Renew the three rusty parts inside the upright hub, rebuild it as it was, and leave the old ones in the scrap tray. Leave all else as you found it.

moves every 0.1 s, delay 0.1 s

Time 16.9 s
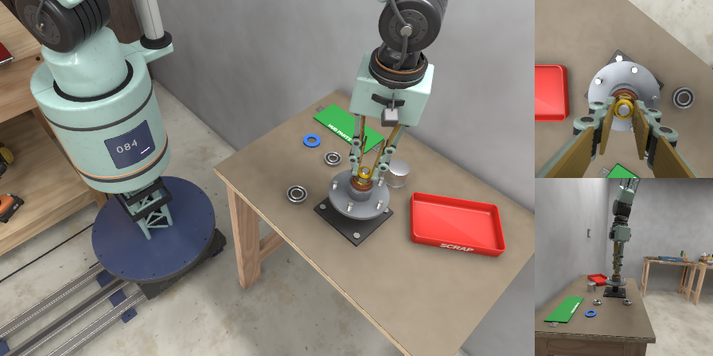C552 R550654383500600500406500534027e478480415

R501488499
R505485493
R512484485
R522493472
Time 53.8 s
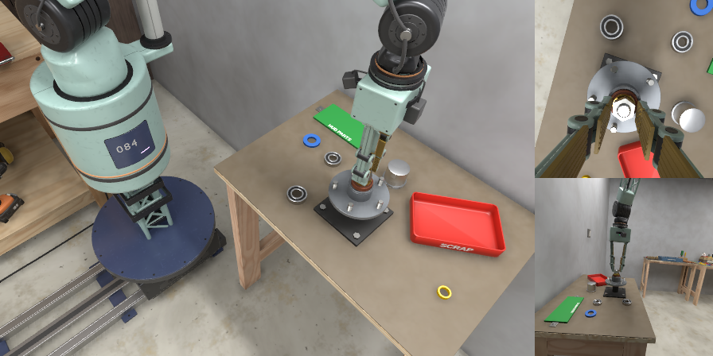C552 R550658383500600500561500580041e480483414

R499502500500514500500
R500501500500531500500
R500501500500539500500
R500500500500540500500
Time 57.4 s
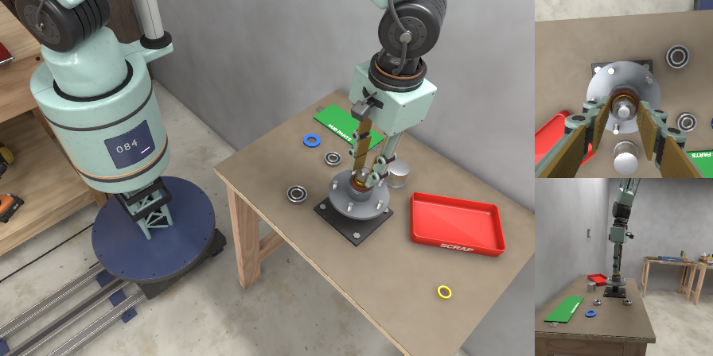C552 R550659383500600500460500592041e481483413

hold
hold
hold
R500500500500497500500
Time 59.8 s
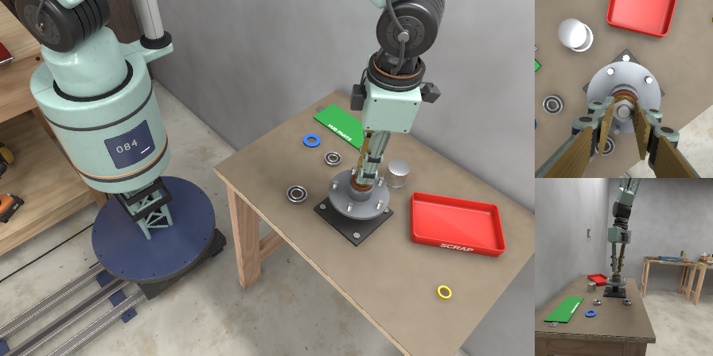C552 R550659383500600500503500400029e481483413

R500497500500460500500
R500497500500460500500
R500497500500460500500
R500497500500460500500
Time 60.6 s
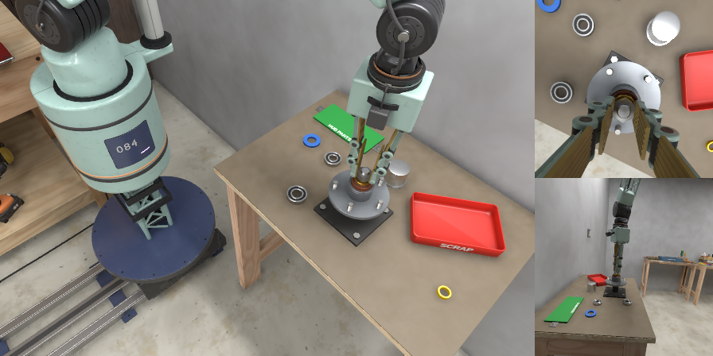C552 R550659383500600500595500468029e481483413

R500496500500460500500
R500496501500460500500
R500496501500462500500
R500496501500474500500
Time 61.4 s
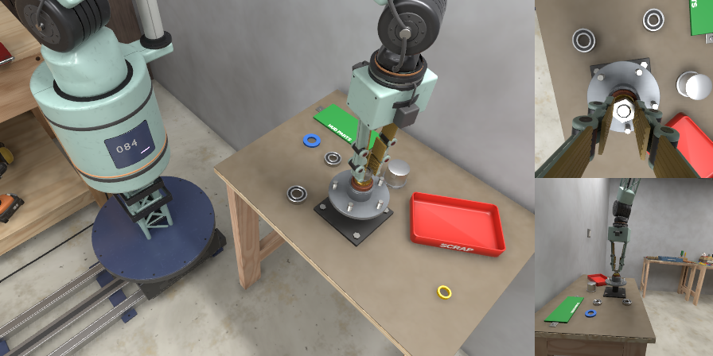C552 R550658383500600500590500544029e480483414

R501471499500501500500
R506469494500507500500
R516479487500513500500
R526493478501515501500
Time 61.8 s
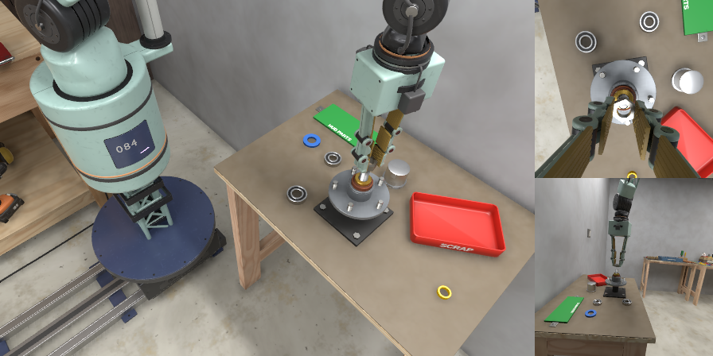C552 R552647381501600500593499537029e476479415

R535504470500515500500
R539514466500516500500
R538518468499516499500
R537522468498516498500
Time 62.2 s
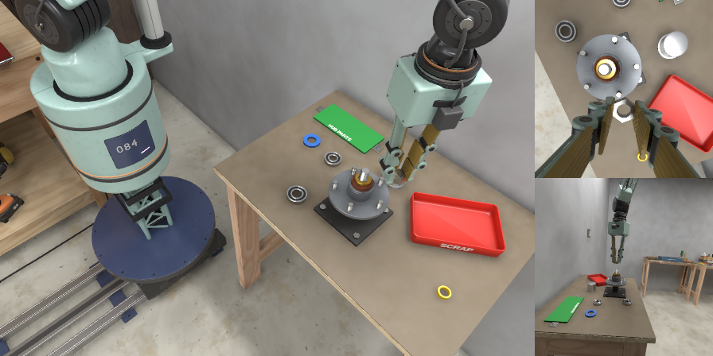C552 R566649369498600502599502514029e488492406

R535524469498516498500
R535526469498516498500
R534529471498515498500
R533531472498515497500
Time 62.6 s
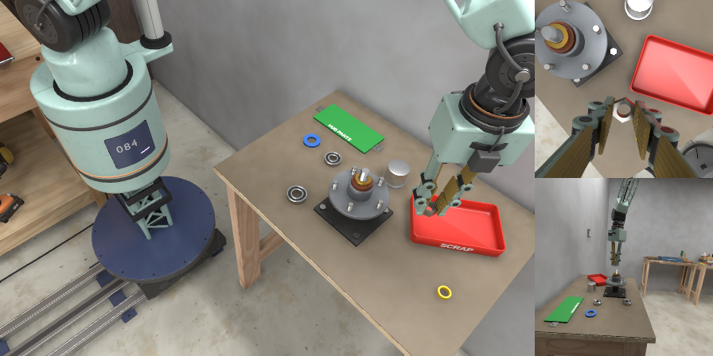C552 R582660356498600502600502490029e500508397

R531534474498516497500
R525537478498516498500
R519541483498515498500
R510544491498509498500
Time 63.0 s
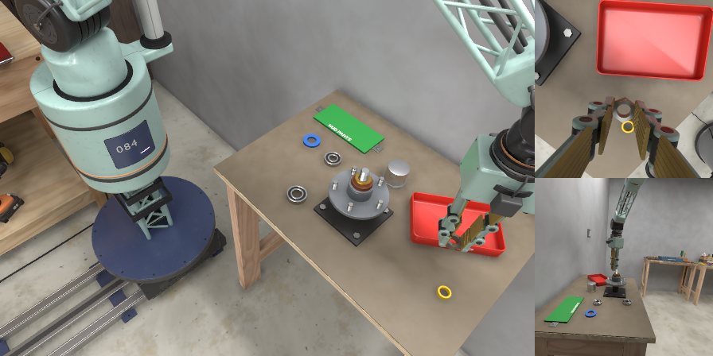C552 R594675346498600501595503468029e510526390

R503544498
R500537501
R500526500
R500515500
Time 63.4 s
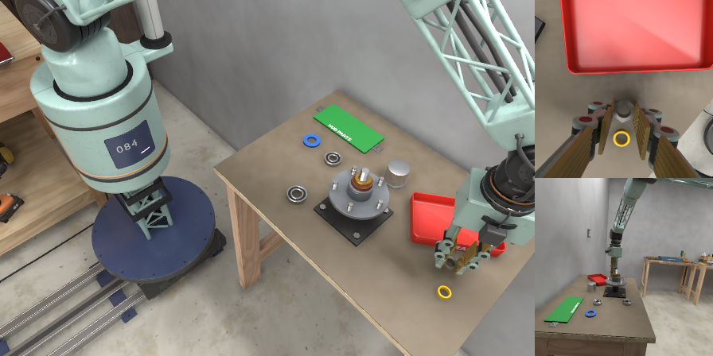C552 R595691344499600500593501463029e514534387

R500508500
hold
hold
R500500500500500500515
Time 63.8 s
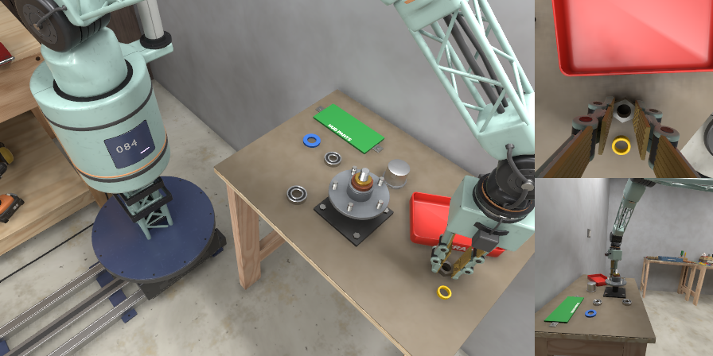C552 R595694344500600500593500463029e514535387

hold
hold
hold
hold
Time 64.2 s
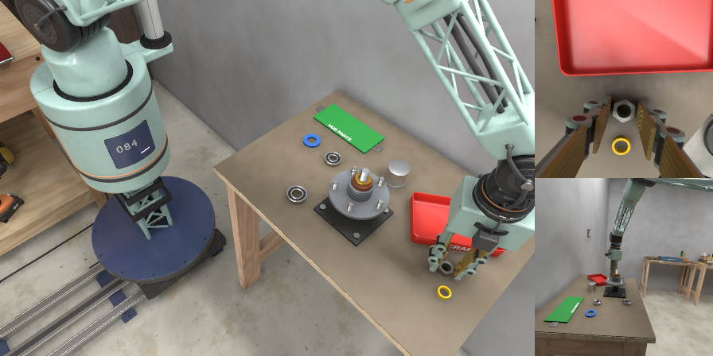C552 R595694344500600500593500463044e514535387

hold
R500495500
R500486500
R500473500
R500462500
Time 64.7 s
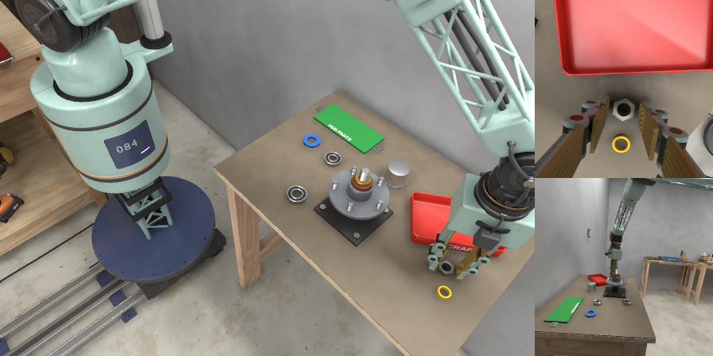C552 R595690344500600500593500463044e513531388

R496456503501500500510
R489455509
R481458516
R476463522
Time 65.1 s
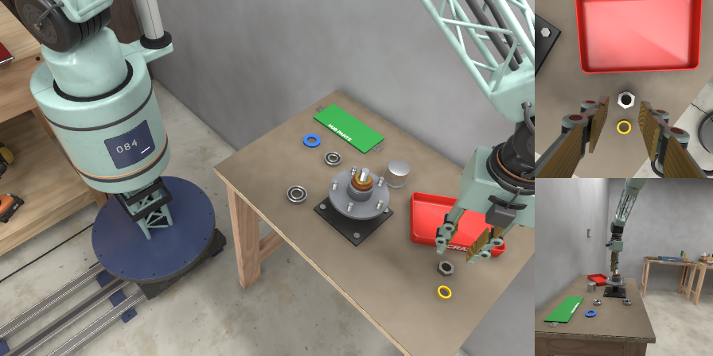C552 R592671347501600500593499463054e505516393

R471468525
R467471528
R466474529
R465478530
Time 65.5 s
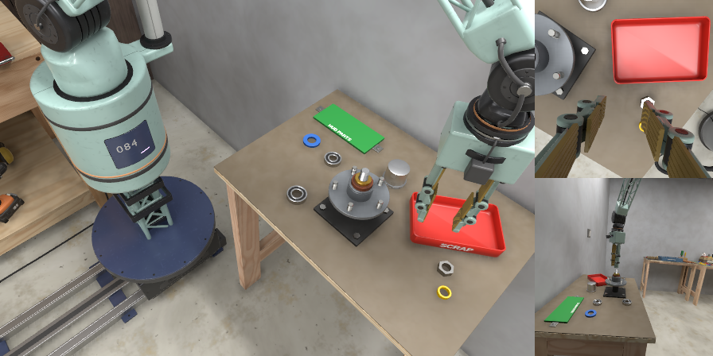C552 R579657358502600499593498463054e493498402

R464482531
R463484533
R462487533
R462493532
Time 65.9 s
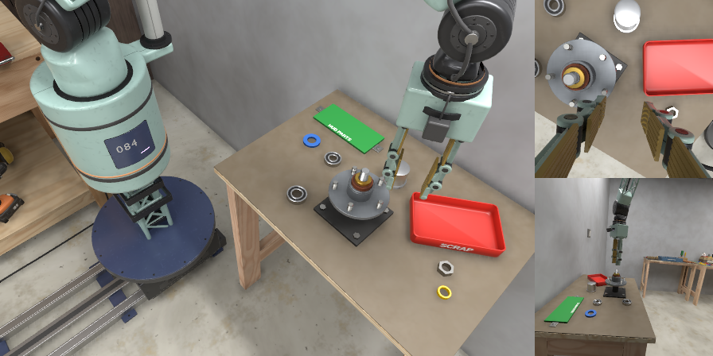C552 R563649372502600499593498463054e481484411

R467502528
R476513522
R486522513
R494527505
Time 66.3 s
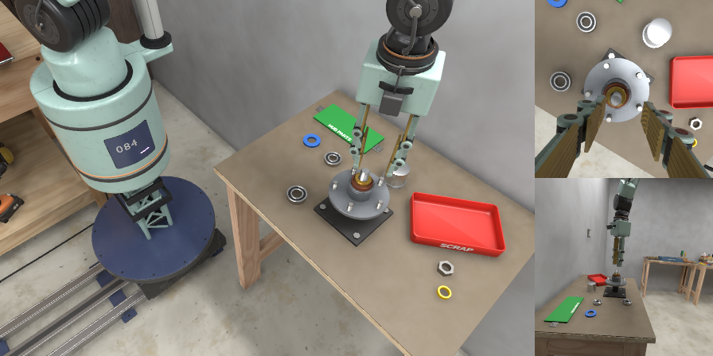C552 R551652382502600499593498463054e477480415

R498525501
R500520500
R500513500
R500507500
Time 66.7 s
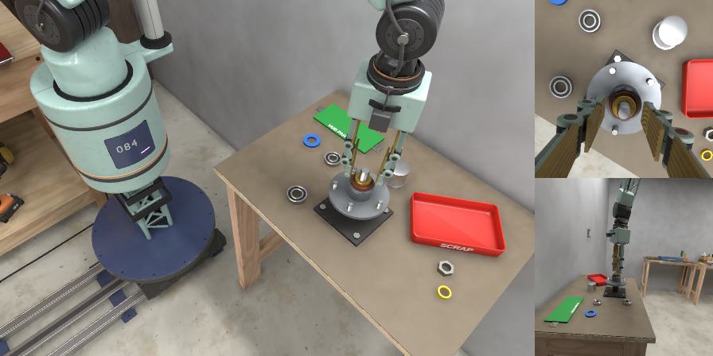C552 R550661383500600500593500463054e483485412

R500503500
R500501500
hold
R500500500500500500460
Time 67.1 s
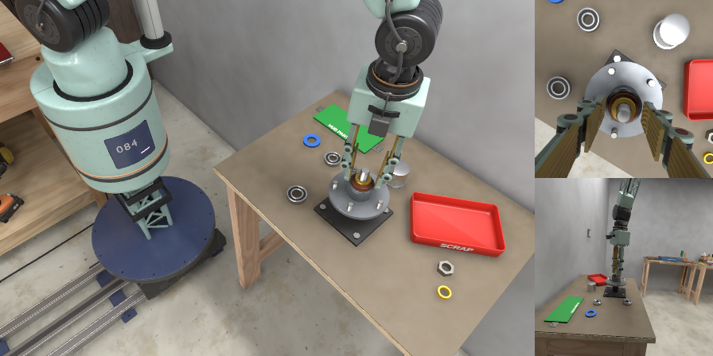C552 R550663383500600500593500463054e483485412

R500500500500500500460
R500500500500500500460
R500500500500500500460
R500500500500500500463
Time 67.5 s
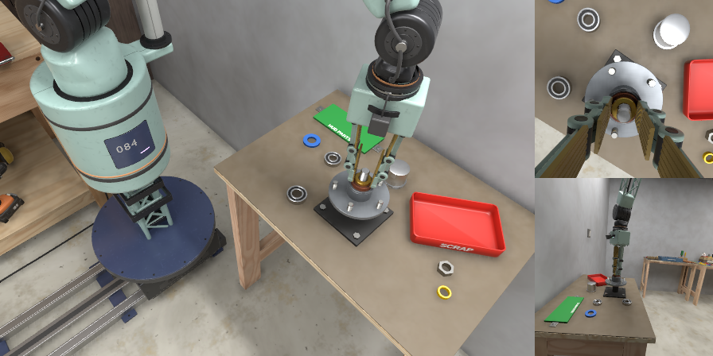C552 R550663383500600500593500463035e483485412

hold
hold
hold
R500496500
R500492500
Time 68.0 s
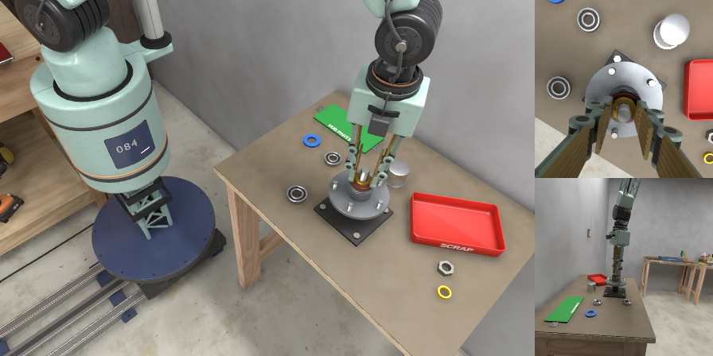C552 R550662383500600500593500463034e483485412

R500487500
R500483500
R500476500
R499472499
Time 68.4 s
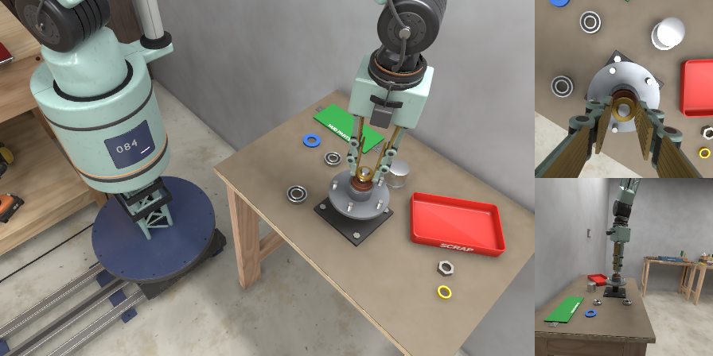C552 R550655383501600500593500463034e478481414

R497476493
R495485486
R491501474
R487515466
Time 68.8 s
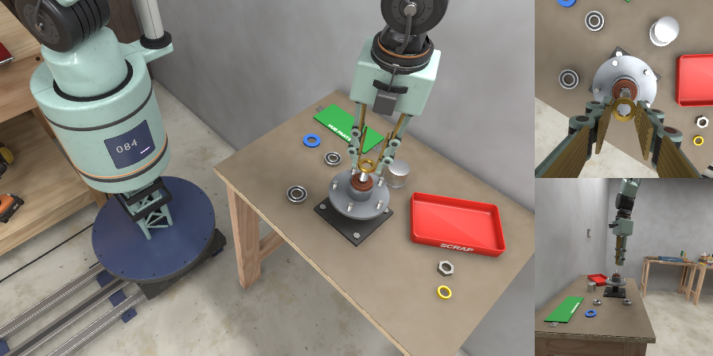C552 R547648377500600501593500463034e474478412

R486527462
R486532464
R487535467
R488538470
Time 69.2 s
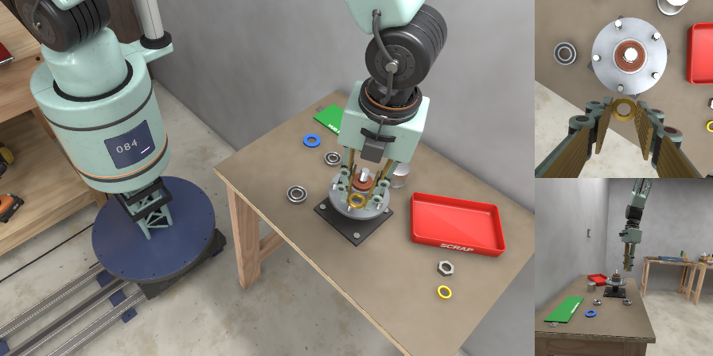C552 R541661361500600502593501463034e477486399

R491542475
R493545482
R497547491
R499547498
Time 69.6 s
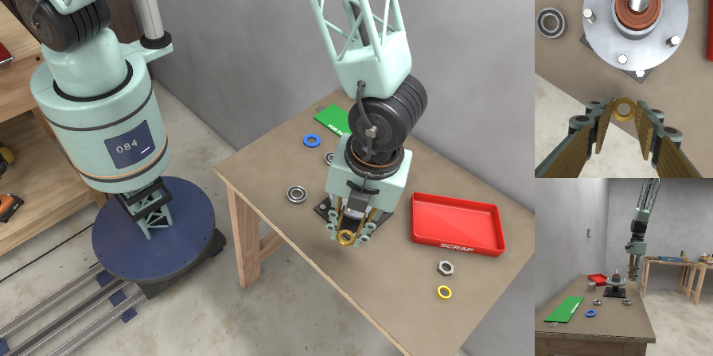C552 R538681353500600502593501463034e485498388

R500539501
R500528501
R500515501
R501507501
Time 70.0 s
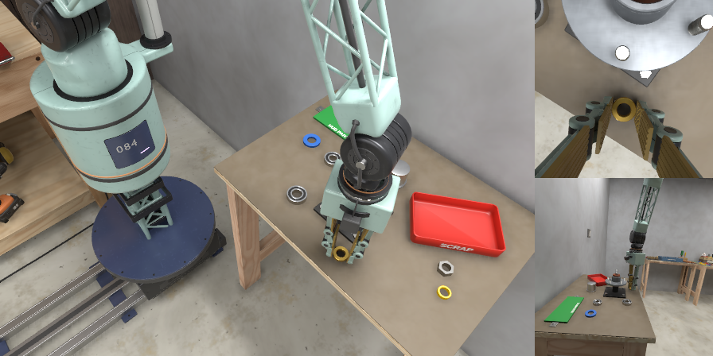C552 R538694353500600500593500463034e491506384

R500502501
hold
hold
R500500500500500500517
hold
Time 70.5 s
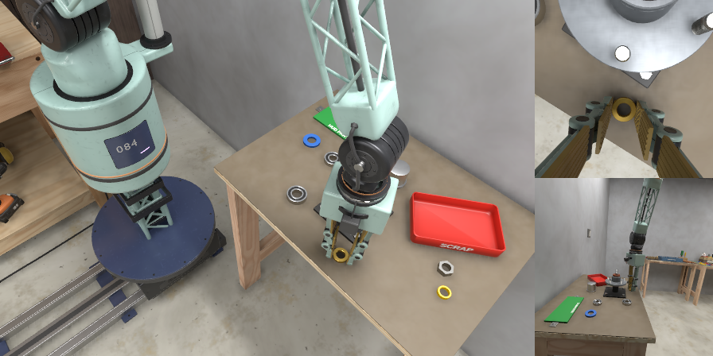C552 R538694353500600500593500463034e491506384

hold
hold
R500499500
R500491500
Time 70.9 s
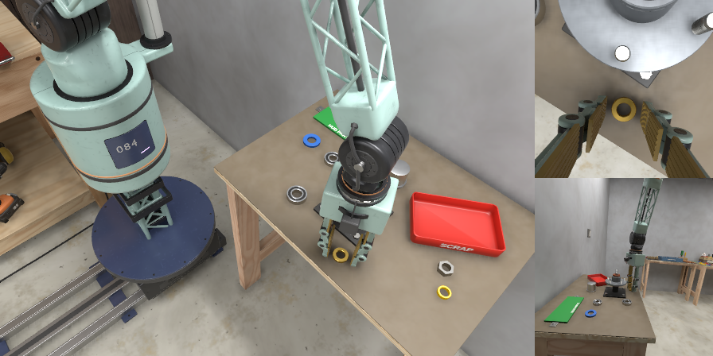C552 R538694353500600500593500463052e491506384

R500480500
R500467500
R500460500
R500455501
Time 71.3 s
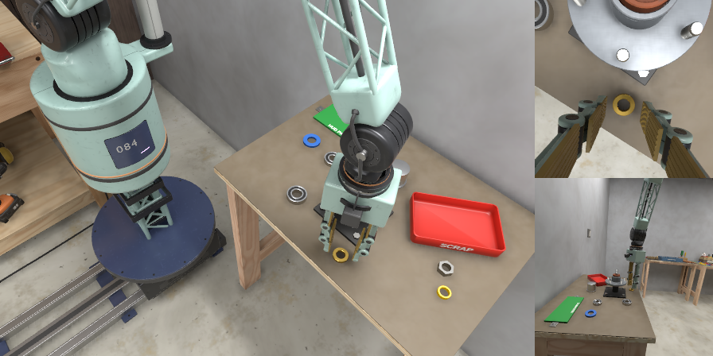C552 R538684353501600500593499463052e485498389

R501454502500500501512
R504453510
R508454520
R513459532
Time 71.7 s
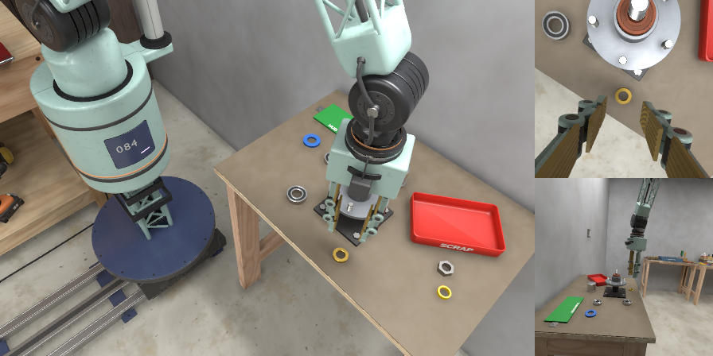C552 R539663356501600499593499463058e476485398

R516466540
R518474546
R517483546
R515500537
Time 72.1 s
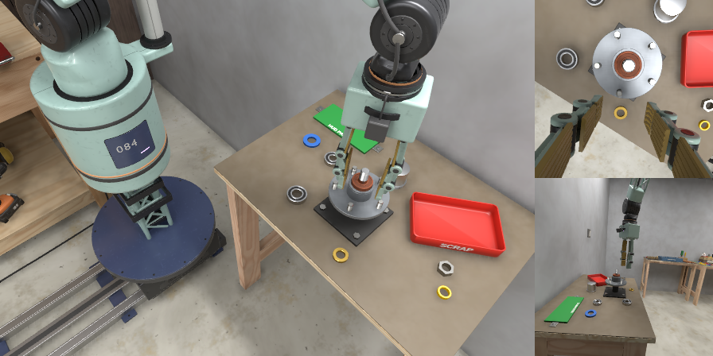C552 R546649374500600499593499463064e474478412

R510516526
R506529513
R502533504
R500529500
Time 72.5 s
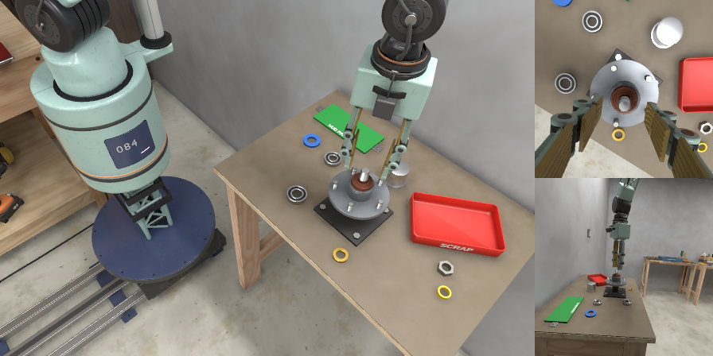C552 R550657383499600499593500463064e481483414

R499522500
R499512500
R500506500
R500502500
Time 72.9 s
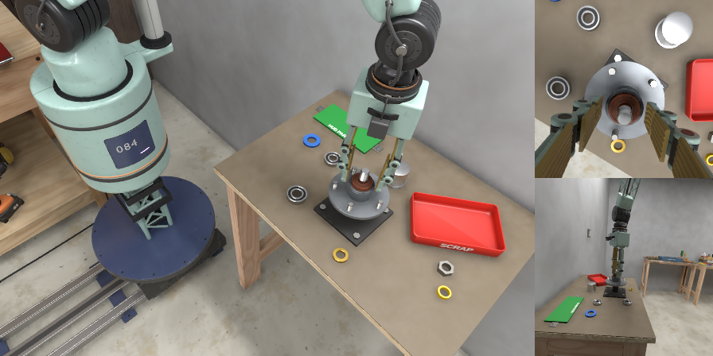C552 R550665383499600500593500463064e485487412

hold
hold
R500499500500500500460
R500499500500500500460
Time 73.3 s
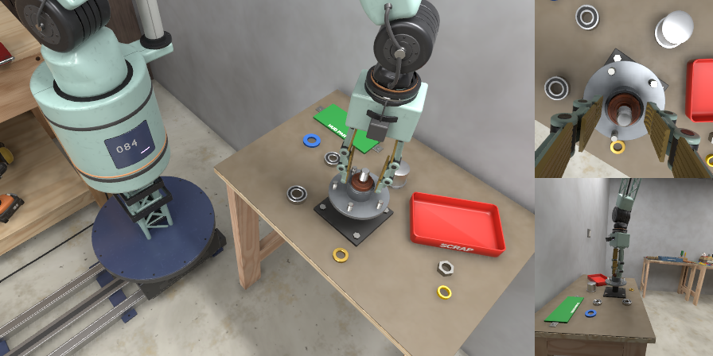C552 R550666383500600500593500463064e485487412

R500500500500500500460
R500500500500500500460
R500500500500500500490
R500500500500500500490
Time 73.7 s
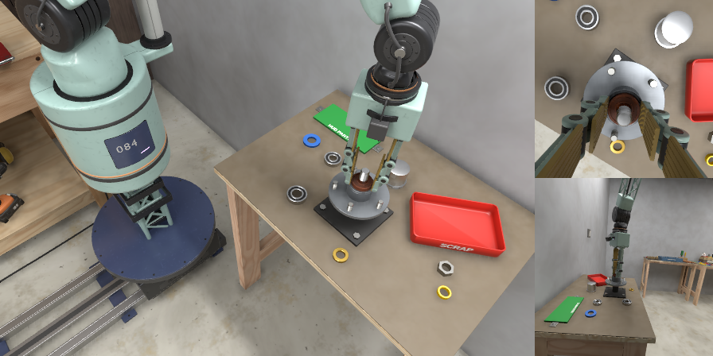C552 R550665383500600500593500463046e485487412

R500500500500500500490
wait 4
R500499500500517500500
R500498500500534500500
R500497500500540500500
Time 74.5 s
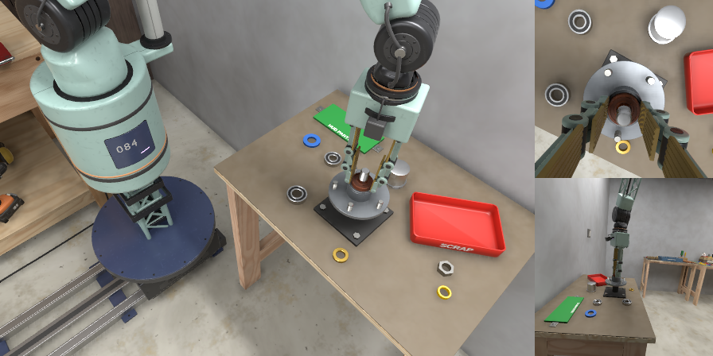C552 R550665383500600500580500441045e485487412

R500496500500540500500
R500496500500540500500
R500495500500540500500
R500495500500540500500
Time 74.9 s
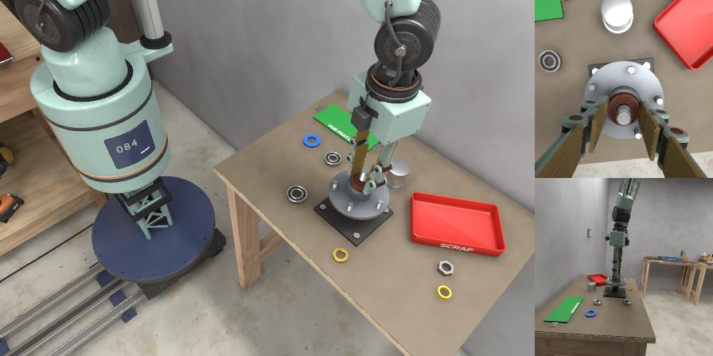C552 R550664383500600500532500405045e484486412

R500495500500539500500
R500495500500539500500
R500495500500540500500
R500495500500540500500
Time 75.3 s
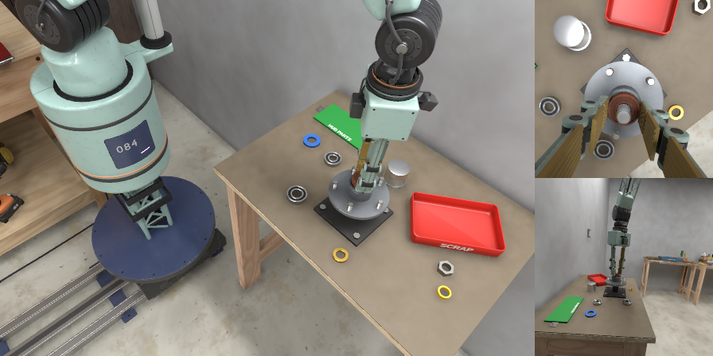C552 R550663383500600500472500404045e483486412

R500493500500540500500
R500493500500540500500
R500494500500539500500
R500495500500539500500
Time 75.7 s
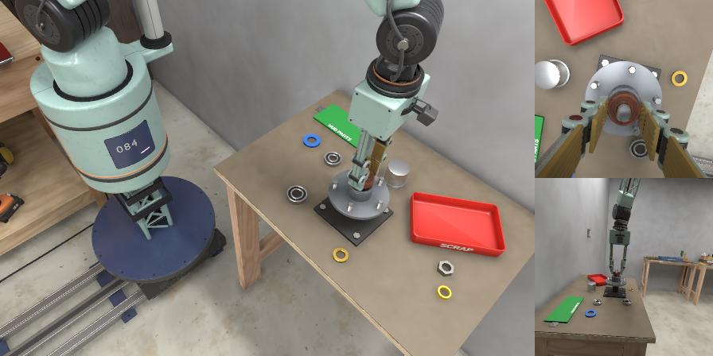C552 R550662383500600500422500437045e483485412

R500495500499540500500
R500495500499540500500
R500495500500540500500
R500495500501540500500
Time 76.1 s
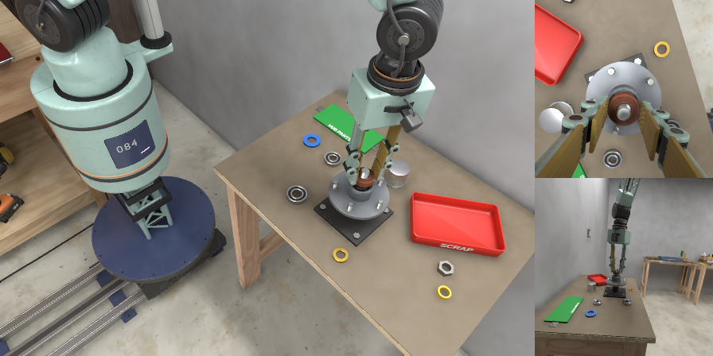C552 R550660383500600500400500493045e482484413

R500496500500540500500
R500495500500534499500
R500496500500505499500
R499495500500476500500
